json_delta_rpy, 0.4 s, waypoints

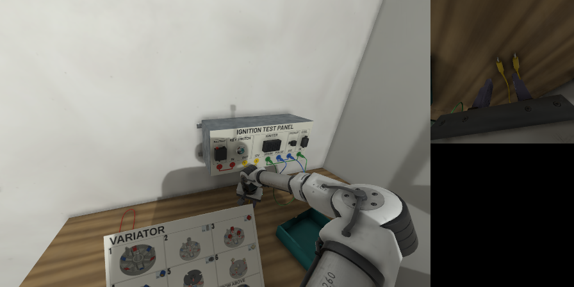R 788 -212 60, 22 -13 -97, 45 89 -1, 42. Base. Camera 262 -6 633, 91 -6 -41, -7 -100 0

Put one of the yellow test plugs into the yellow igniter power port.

{"arm": {"position": {"x": -6.0, "y": 0.7, "z": -31.1}, "rotation": {"roll": -0.1, "pitch": -0.2, "yaw": 0.4}, "grip": 0.36}}
